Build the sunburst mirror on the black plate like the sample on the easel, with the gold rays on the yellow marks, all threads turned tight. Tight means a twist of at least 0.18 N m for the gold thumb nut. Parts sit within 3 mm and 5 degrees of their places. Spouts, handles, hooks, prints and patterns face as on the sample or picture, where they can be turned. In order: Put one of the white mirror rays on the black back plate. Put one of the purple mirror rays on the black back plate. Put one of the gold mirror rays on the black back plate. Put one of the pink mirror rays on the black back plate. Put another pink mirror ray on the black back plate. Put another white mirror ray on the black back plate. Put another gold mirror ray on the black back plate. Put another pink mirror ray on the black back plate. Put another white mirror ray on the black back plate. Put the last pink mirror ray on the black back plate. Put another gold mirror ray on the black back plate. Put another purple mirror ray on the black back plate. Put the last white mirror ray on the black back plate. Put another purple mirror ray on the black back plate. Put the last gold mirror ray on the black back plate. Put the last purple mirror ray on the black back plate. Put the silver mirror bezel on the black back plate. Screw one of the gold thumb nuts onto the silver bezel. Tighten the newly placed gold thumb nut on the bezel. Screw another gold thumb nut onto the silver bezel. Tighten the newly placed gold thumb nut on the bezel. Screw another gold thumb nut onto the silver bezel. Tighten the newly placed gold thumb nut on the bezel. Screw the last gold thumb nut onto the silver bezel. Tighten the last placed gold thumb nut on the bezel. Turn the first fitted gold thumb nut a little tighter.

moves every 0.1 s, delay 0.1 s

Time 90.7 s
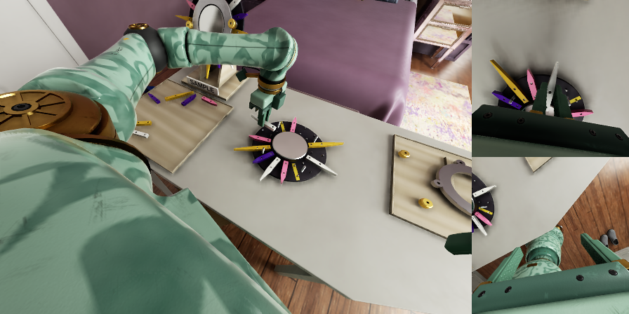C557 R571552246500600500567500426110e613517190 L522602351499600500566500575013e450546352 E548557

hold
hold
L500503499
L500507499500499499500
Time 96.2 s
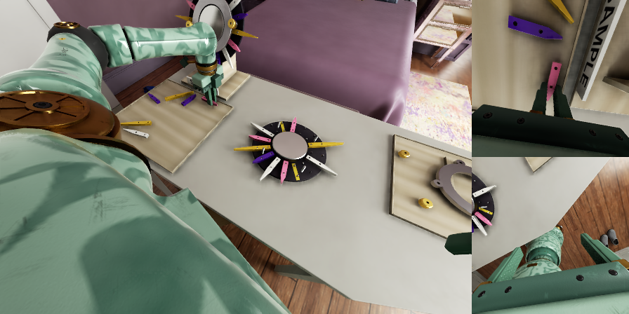C557 R571552246500600500567500426110e613517190 L476611388500600501557499582013e420543344 E548557

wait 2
L499493499
L500486499
L505476496
L512469492500498500500
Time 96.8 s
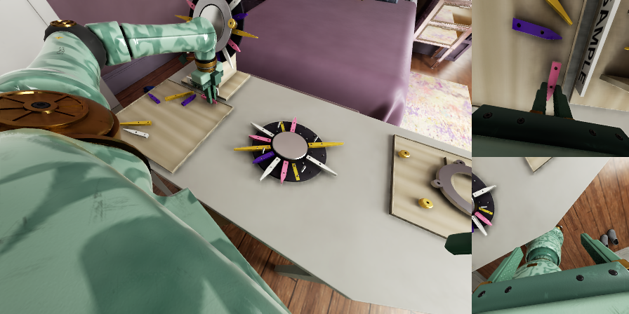C557 R571552246500600500567500426110e613517190 L477605387501600501557499582013e419542344 E548557

L523474484499497501500
L534483476499497501500
L543491470500496500500e522500510
L548497467500496500500
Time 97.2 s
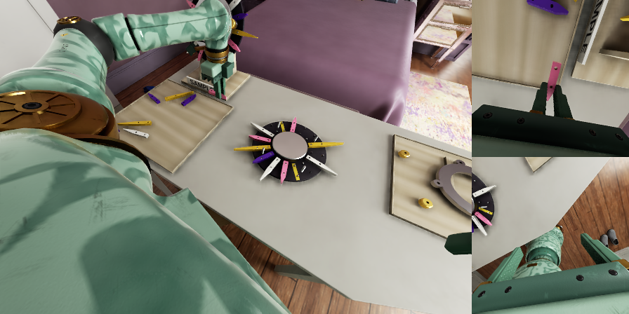C557 R571552246500600500567500426110e613517190 L491597378500600501553500585013e425541347 E548557

L551499465500496500500
L551500465500496499500
L550500465499496499500
L550500465499496500500
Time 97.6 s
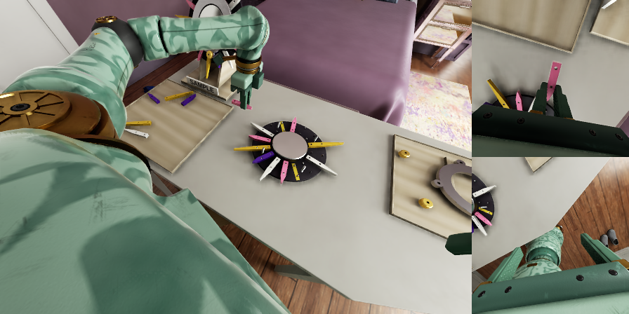C557 R571552246500600500567500426110e613517191 L513597363500600500548500588013e442543352 E548557

L550500465500496500500
L550500465500496499500
L550499465500495499500
L550499465500495499500
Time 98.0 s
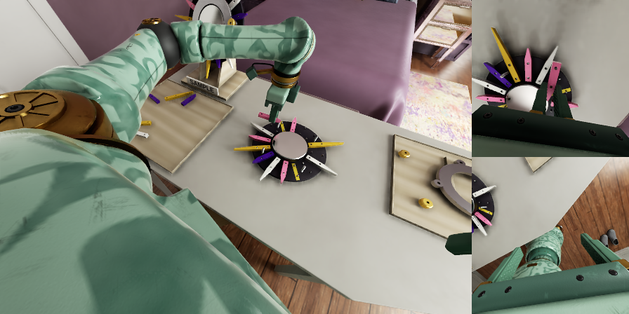C557 R571552246500600500567500426110e613517191 L536597348499600500542500591013e464544352 E548557

L550500465500496499500
L550501465500496499500
L548502467500496500500
L543504470500496500500
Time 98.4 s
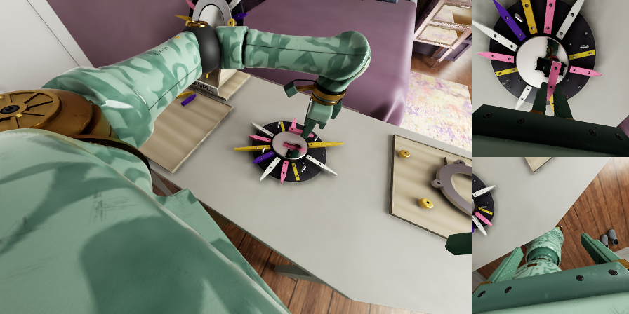C557 R571552246500600500567500426110e613517191 L558597333499600500536500593013e487544346 E548557

L534506476500497499500
L524507483500497499500
L513505490500498499500
L505503496
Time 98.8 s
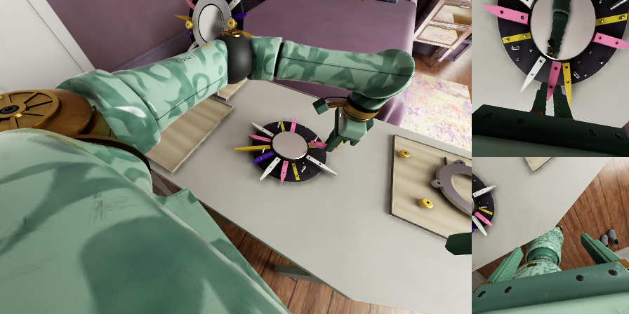C557 R571552246500600500567500426110e613517191 L569600325499600500532500595013e498545340 E548557

L501501499
L500500500
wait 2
L500503500
L500507501
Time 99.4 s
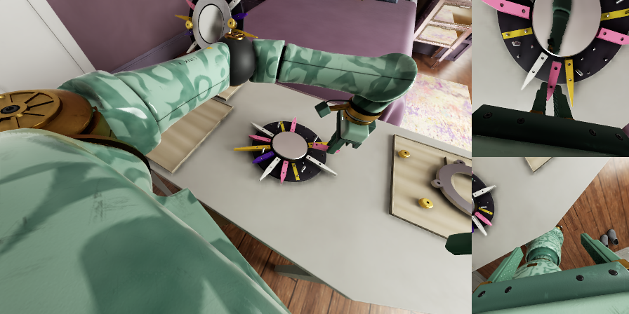C557 R571552246500600500567500426110e613517191 L569601324500600500532500595013e499546340 E548557

L499509500
L499511500
L499511500
L500510500
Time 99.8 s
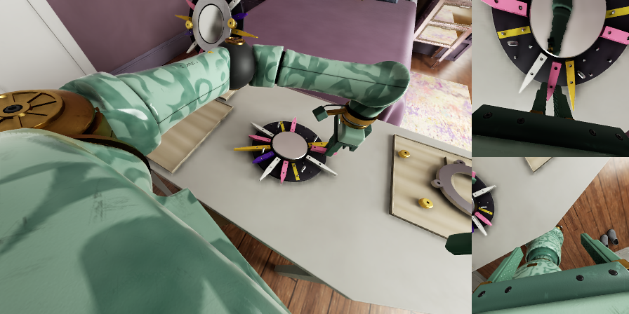C557 R571552246500600500567500426110e613517190 L569606325500600500532500595013e499549339 E548557

L500508500
L500507499
L500505500
L499503500
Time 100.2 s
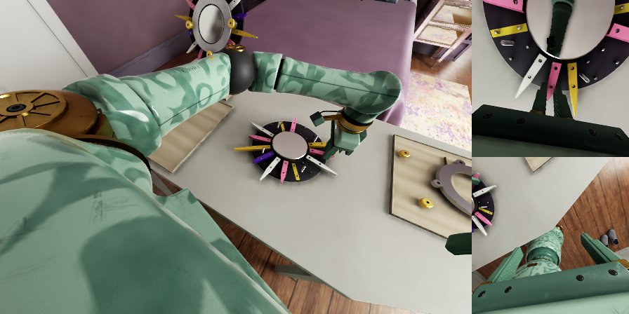C557 R571552246500600500567500426110e613517191 L570609325500600500532500595013e499551339 E548557

L499501500
hold
hold
L500501500500499500511
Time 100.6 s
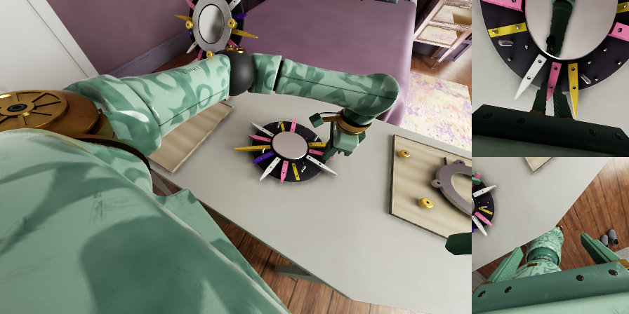C557 R571552246500600500567500426110e613517191 L570610325500600500532500595013e499551339 E548557

hold
hold
hold
L499496499
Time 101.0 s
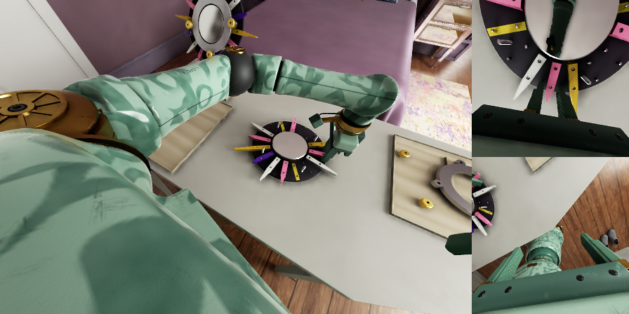C557 R571552246500600500567500426110e613517191 L570610325500600500531500595024e499551339 E548557

L499490499
L498482500500499500500
L494473502500495500500
L484472504500487500500
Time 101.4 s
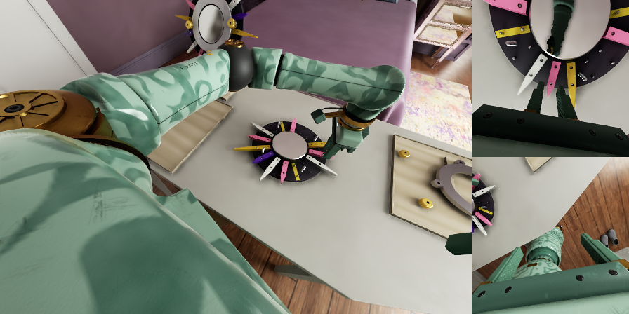C557 R571552246500600500567500426110e613517191 L568603325500600500528500596024e497546340 E548557

L472479506500476500500
L458488509500468500500
L446495512500464500500
L439499513499463501500
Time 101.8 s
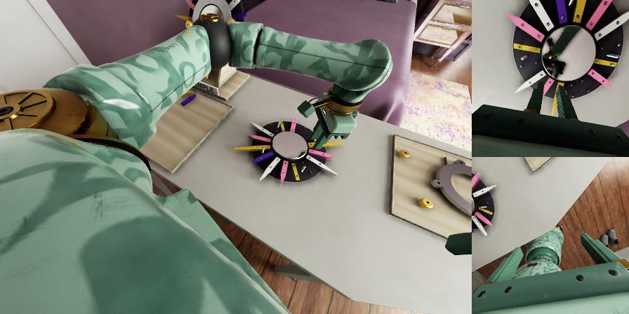C557 R571552246499600500567500426110e613517190 L551597329501600501484499599024e481539349 E548557

L436500513499463501500
L436500514500463501500
L436500514500462501500
L436500513499462501500
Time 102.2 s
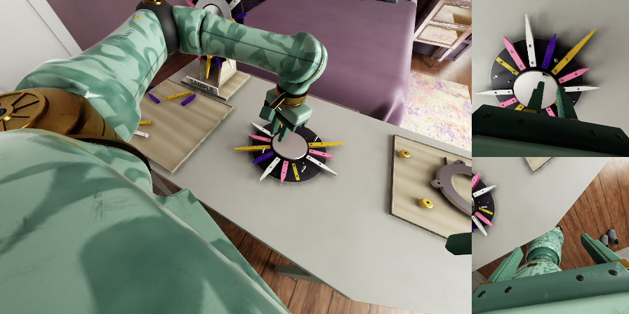C557 R571552246499600500567500426110e613517190 L524597335501600501434500575024e454535353 E548557

L435500513499463501500
L435500514500463501500
L436500514500463501500
L436500514500463501500
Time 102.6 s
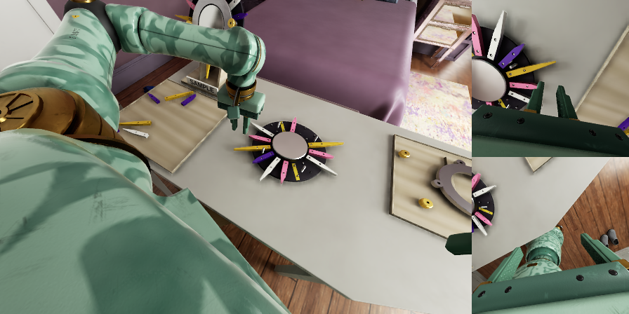C557 R571552246499600500567500426110e613517190 L497597340501600500404501529024e424535347 E548557

L435501513500462501500
L435501513500462501500
L435500514500463501500
L435500514500463501500
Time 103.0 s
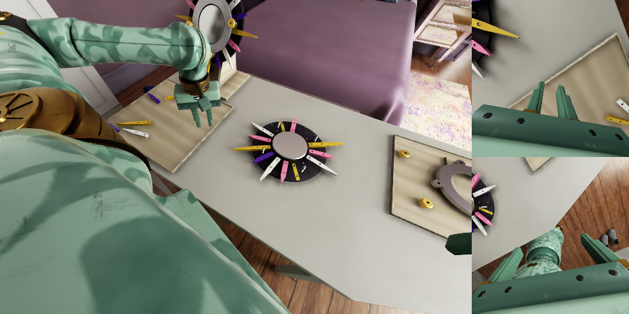C557 R571552246499600500567500426110e613517190 L469597346501600500404501473024e398536328 E548557

L436500514500462501500e463503451
L435500514500462501500e470504452
L435500514500463501500e476501455
L435502513500463501500e482499460
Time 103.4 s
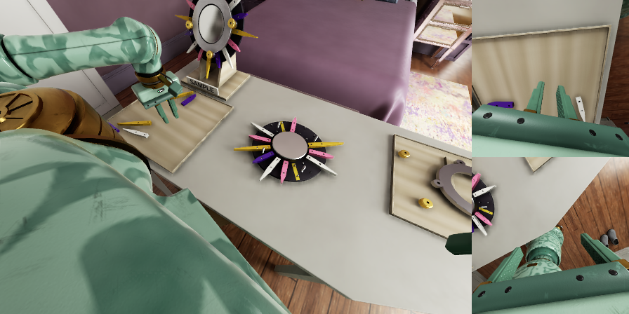C557 R571552246500600500567500426110e613517190 L442597352501600500433501426024e384538307 E548557

L436506513500463501500e487499466
L440510512500463501500e491500473
L448512511500463501500e495501482
L461510508501468501500e497499489
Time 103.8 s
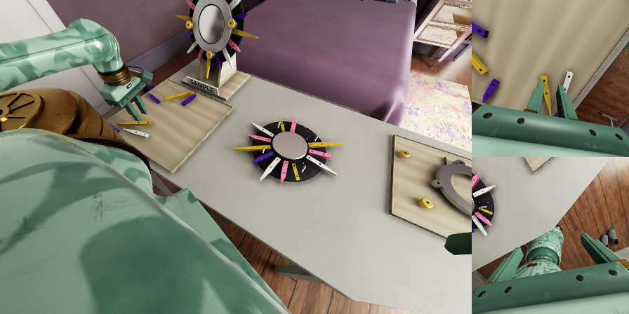C557 R571552246500600500567500426110e613517190 L417601357501600499483500401024e380538295 E548557

L474507505501477501500e498497493
L485504502500486501500e500499499
hold
hold
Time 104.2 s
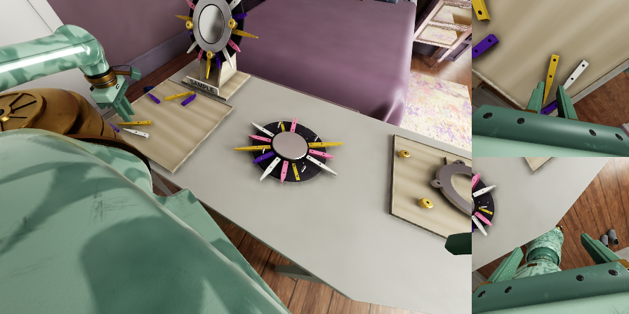C557 R571552246500600500567500426110e613517190 L409603358501600499506499400024e380537294 E548557

hold
L501503501
L504507501
L505510501501500500500
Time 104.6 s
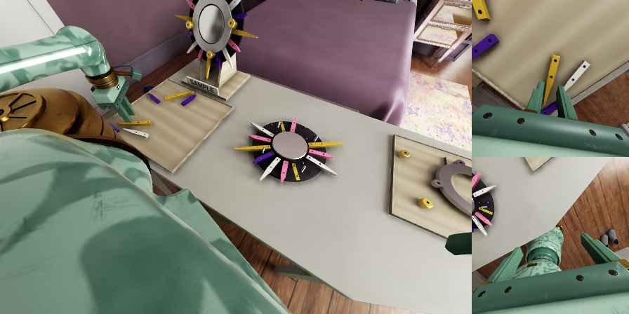C557 R571552246500600500567500426110e613517191 L410605359500600500506500400024e380538294 E548557

L504513501
L502513501
L501511500
L501508500e501505502
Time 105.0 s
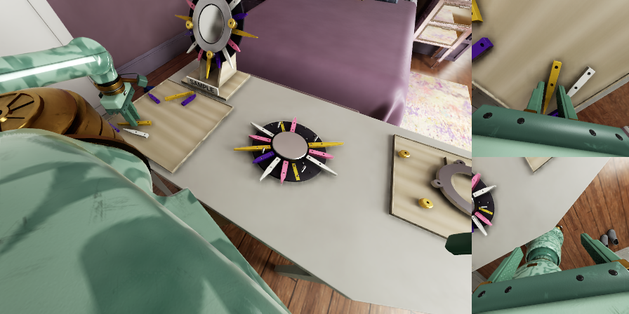C557 R571552246500600500567500426110e613517190 L412610359500600500506500400024e380539296 E548557

L500504500e501505502
Le500501500
hold
L500500499
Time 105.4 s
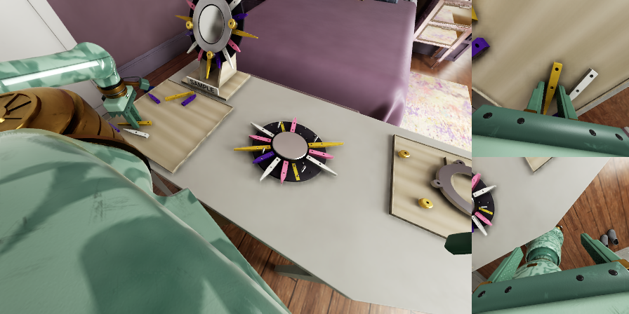C557 R571552246500600500567500426110e613517191 L412612359500600501506501400024e380540296 E548557

L500500500500500501476
hold
hold
hold
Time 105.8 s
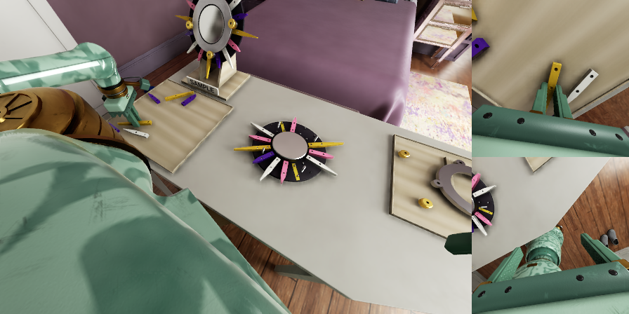C557 R571552246500600500567500426110e613517191 L412612360499600500506501400013e380540296 E548557

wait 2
L500493499
L501486499
L507476499500503500500e499494498
L515469500500507499500e501493503
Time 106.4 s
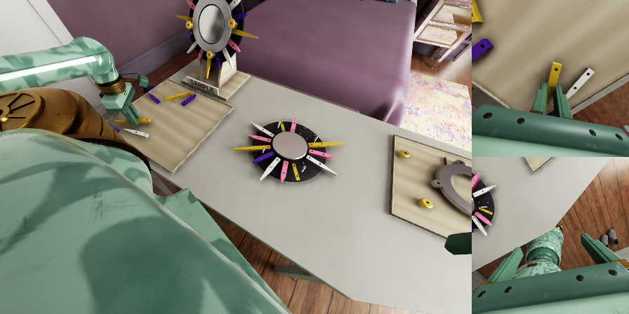C557 R571552246500600500567500426110e613517191 L413606359500600501504501400013e380538296 E548557

L529472500500513500500e504492513
L543480500499517500500e507494523
L554490500499519500500e512497533
L560498501500520500500e517499539
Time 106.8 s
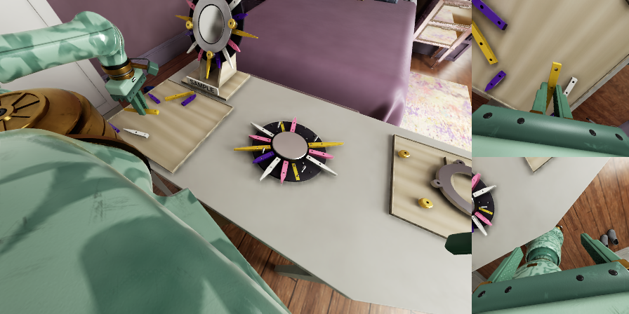C557 R571552246500600500567500426110e613517191 L430597360499600500481500402013e383535305 E548557

L563500501500520500500e521499543
L563500500500520499500e526501544
L562500500500520499500e531502544
L563500500500520499500
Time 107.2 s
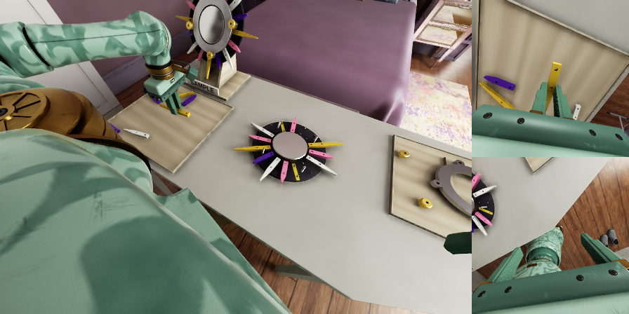C557 R571552246500600500567500426110e613517191 L458597360499600501452500412013e395536325 E548557

L564500500500520499500
L563499500500520499500
L562499500500520500500
L562500500500520500500
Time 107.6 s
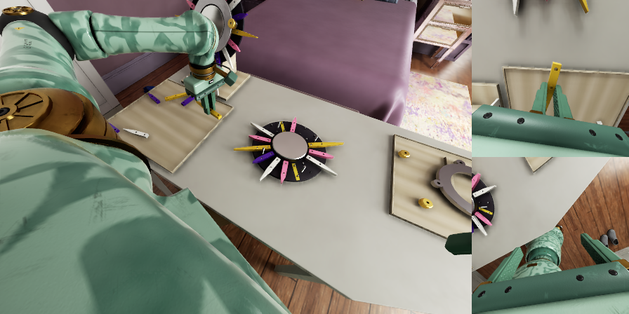C557 R571552246500600500567500426110e613517191 L485597360499600501428500431013e416536343 E548557

L563500500500519499500
L563500501500519499500e559500521
L563500501500520499500
L562500501500520499500
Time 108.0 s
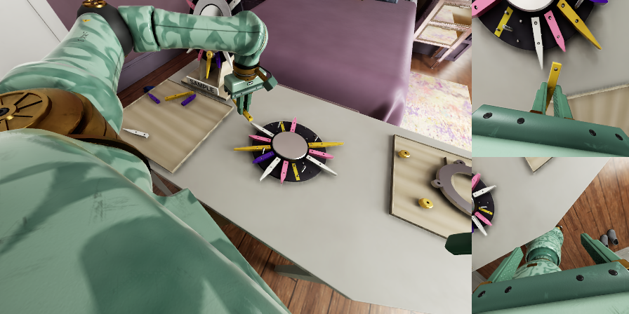C557 R571552246500600500567500426110e613517191 L513597360499600500410499455013e442537352 E548557

L559503500500520499500
L554505501501519499500
L543507501501518499500
L530508501500515499500
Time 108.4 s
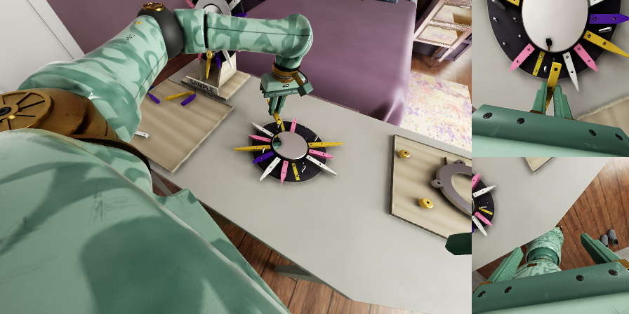C557 R571552246500600500567500426110e613517191 L536599360499600500401499483013e465539353 E548557

L517507501500510499500
L507504502
hold
hold
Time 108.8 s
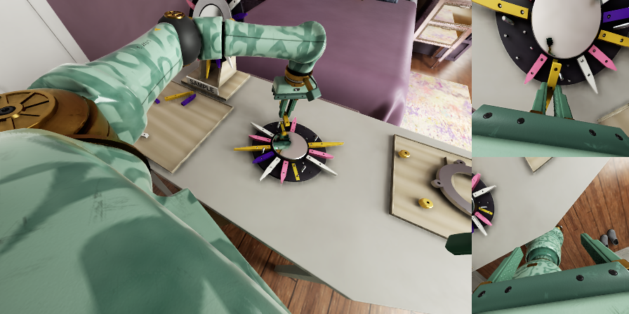C557 R571552246500600500567500426110e613517190 L541601360500600500400500492013e470541352 E548557

L499500500500500500500
L499500500
hold
L499502500
L499506501
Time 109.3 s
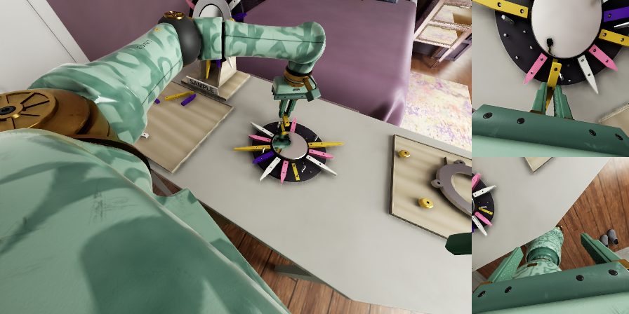C557 R571552246500600500567500426110e613517190 L541602360500600500400500492013e469542352 E548557

L499510501500501500500
L499511500
L500510500
L500510499
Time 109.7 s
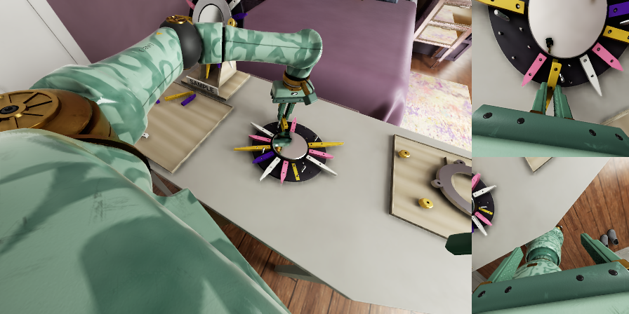C557 R571552246500600500567500426110e613517190 L541606361500600500400500493013e470544352 E548557

L500508500
L499506500
L499504500
L499503500
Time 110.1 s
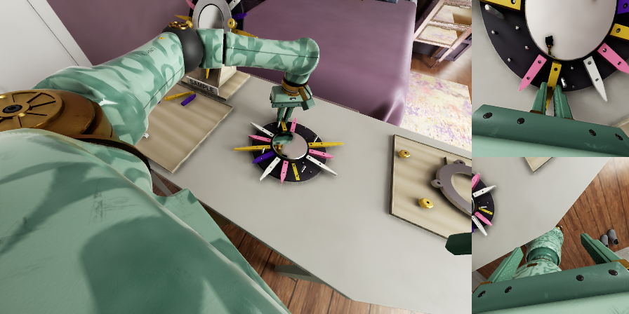C557 R571552246500600500567500426110e613517191 L541610361500600500400500493013e470546351 E548557

hold
L499502500500500500500
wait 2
L499502500500500500511
hold
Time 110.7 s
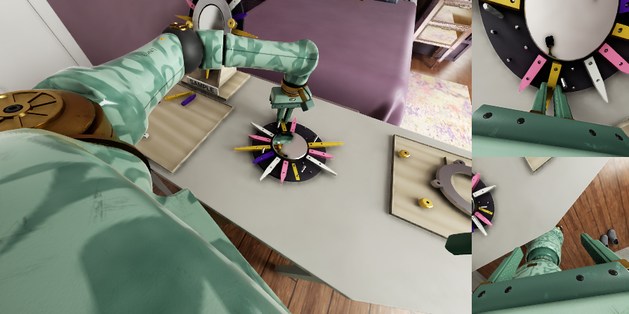C557 R571552246500600500567500426110e613517191 L541610361500600500400500493024e470546352 E548557

hold
hold
L500497500
L500491500
L498481500
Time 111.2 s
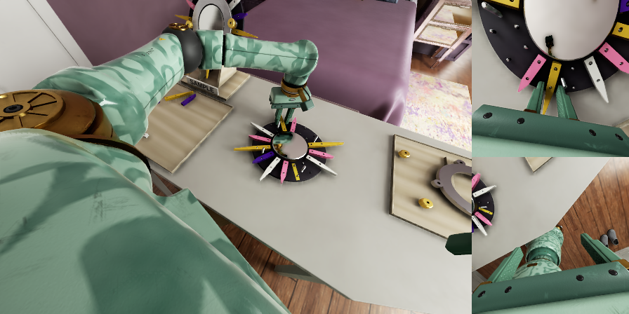C557 R571552246500600500567500426110e613517190 L541609361500600500400500493024e470545351 E548557

L494471501500499500500
L485471504500496500500
L473478508500494500500
L459487512500492500500
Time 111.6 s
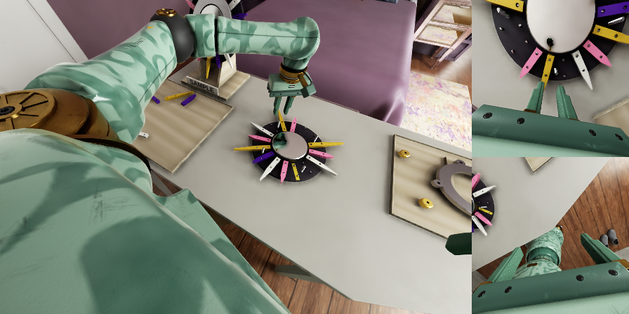C557 R571552246500600500567500426110e613517191 L534598363500600501401500488024e462539353 E548557

L448494515500491500500
L441499517499491501500
L439500518499490501500
L439500518500490501500
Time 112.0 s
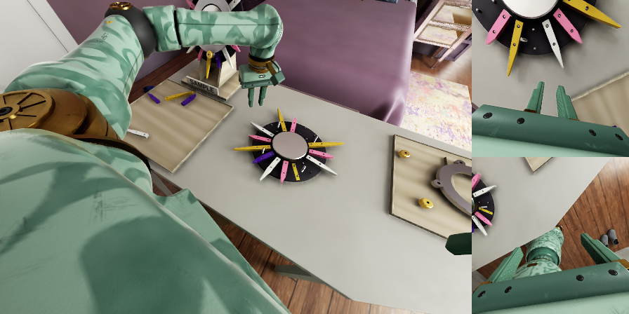C557 R571552246500600500567500426110e613517190 L510597370500600500404500474024e440538352 E548557

L439500518500491500500
L439499518500491500500
L439499518500490501500
L439500517500491501500
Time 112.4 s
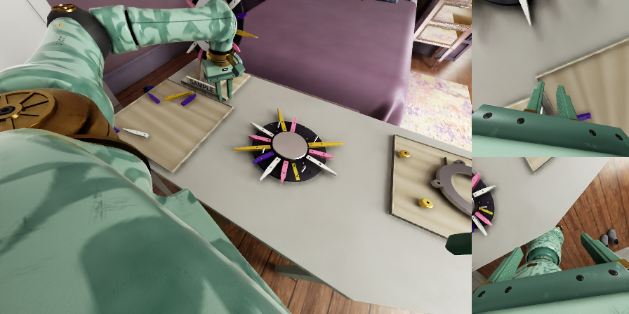C557 R571552246500600500567500426110e613517190 L483597378500600500408501460024e419537344 E548557

L439500518500491501500
L439499518500491500500
L439499518500490500500
L439499518500490501500
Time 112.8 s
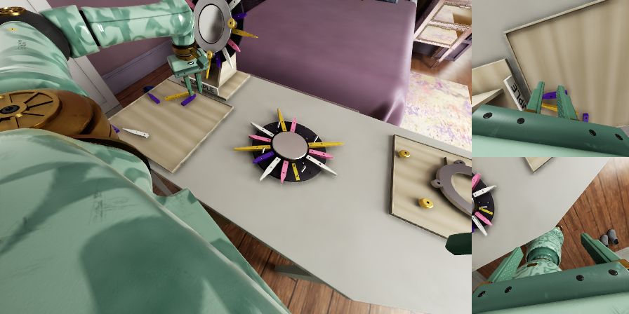C557 R571552246500600500567500426110e613517190 L457597386501600500415501447024e405535335 E548557

L440500518500491501500
L440503517500491500500
L440506517500490500500e488502489
L444509516501490501500
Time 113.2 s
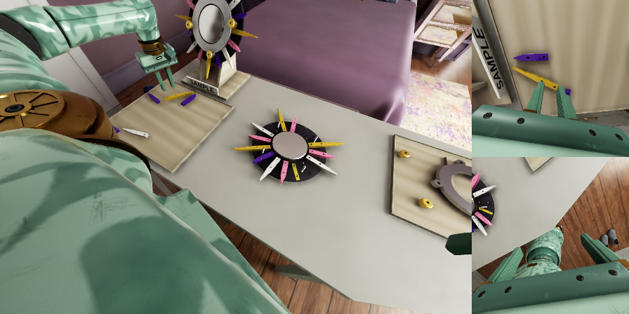C557 R571552246500600500567500426110e613517190 L430598394501600500423500436024e399534329 E548557

L453511514501491501500
L465510511500493501500
L478507507500495501500
L488504504501497500500
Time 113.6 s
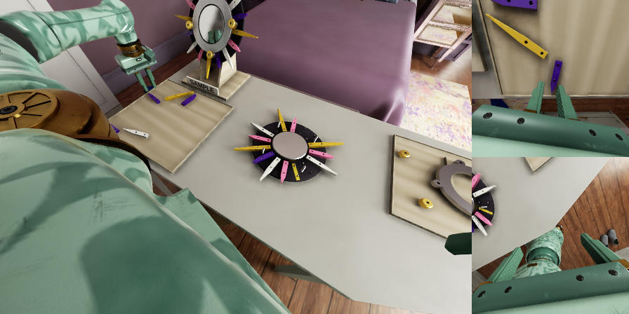C557 R571552246500600500567500426110e613517190 L414603398500600499431500428024e399535329 E548557

L496501501501498500500
hold
hold
hold
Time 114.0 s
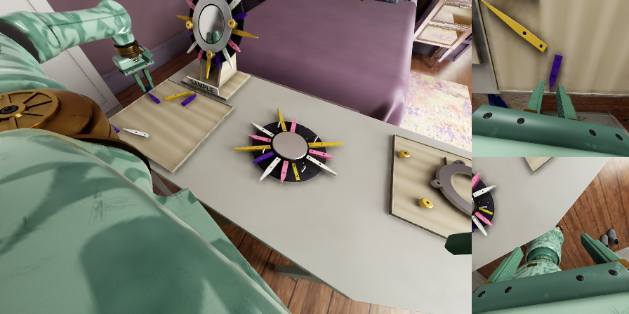C557 R571552246500600500567500426110e613517190 L413603399500600500432500426024e399535329 E548557

L501503498
L502507496
L502511495
L502513495
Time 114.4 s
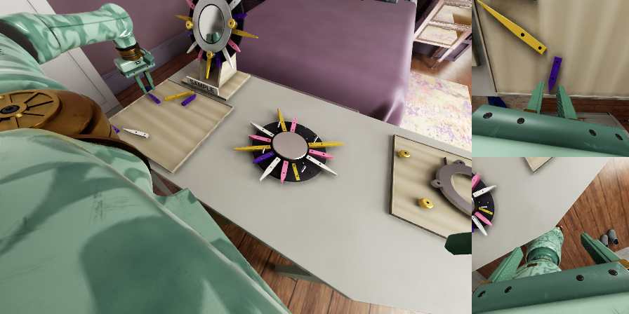C557 R571552246500600500567500426110e613517191 L414606397500600500432500426024e398535328 E548557

L502513497500500500500
L501511498
L500507499
L500504499
